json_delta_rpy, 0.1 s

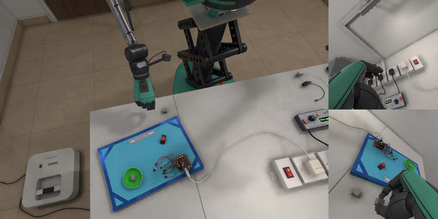R 331 -491 67, 0 1 -100, 98 -21 0, 3, tips 15 33 124, 16 59 126, 7 43 69, -9 40 61, -21 40 56. L 563 -19 343, 0 0 -100, -100 0 0, 96, tips 15 12 123, 21 -106 124, 4 -106 125, -13 -107 122, -28 -104 102. Base. Camera 665 -532 687, -42 12 -90, 37 93 -5

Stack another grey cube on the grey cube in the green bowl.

{"right": {"position": {"x": 18.1, "y": -12.5, "z": 3.6}, "rotation": {"roll": 0.0, "pitch": 0.0, "yaw": -0.8}, "grip": 0.00}}
